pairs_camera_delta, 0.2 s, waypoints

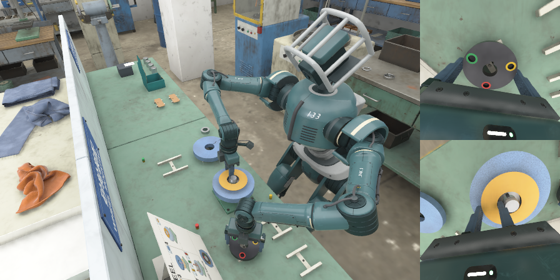R 82 130 1079, 6 77 63, 29 59 -75, 34. L 124 378 925, 5 77 63, 96 13 -24, 108. Base. Camera 912, -6 -77 -63

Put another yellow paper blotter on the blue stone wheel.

R: position x=+1 y=+10 z=+3 rotation rx=+0.3 ry=-0.2 rz=+0.1 grip=-3 | L: position x=+1 y=+0 z=+0 rotation rx=-0.1 ry=+0.5 rz=-0.3 grip=-13 | base forward=+0 left=+0 turn_left=+0.0
